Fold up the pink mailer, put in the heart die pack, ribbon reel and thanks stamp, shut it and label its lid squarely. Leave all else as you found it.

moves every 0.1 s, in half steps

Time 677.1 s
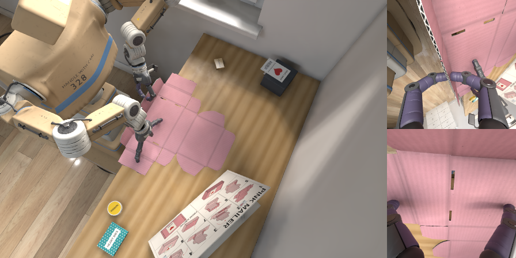C569 R452788347510599496543500590126t500399626i500604627e407697319 L449777390513585449574458448000t500505629i500489630e474690458

R475510474 L481498471
R483510485i500493505 L489498484
Rt500501501
hold
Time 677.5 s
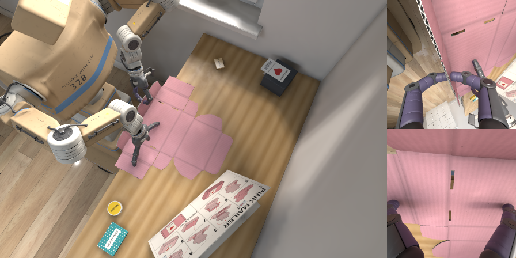C569 R450788344510599496543499590126t500398626i500603628e405696315 L446777387513585449574458448000t500505629i500489630e472690454

hold
R493484495500498500500i500496503
R492458489502500498500t500506505i500492505
R495446472509502492500t500507505i500491507e464472466
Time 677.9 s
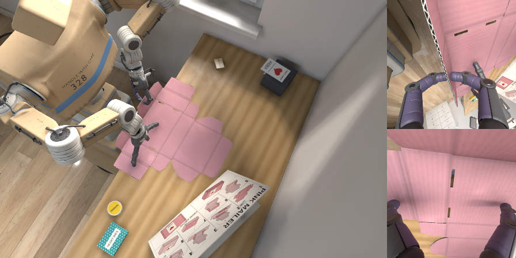C569 R450786343510599497543499590126t500399627i500600630e404694314 L447777387513585449574458448000t500504629i500489630e472690453

R495450458516502489500t500512508i500483511e445480443
R495458448522502486500t500504504i500496502e433492431
R497460446524504484500t500507506i500495502
R498460443525506483500t500499500i500491504
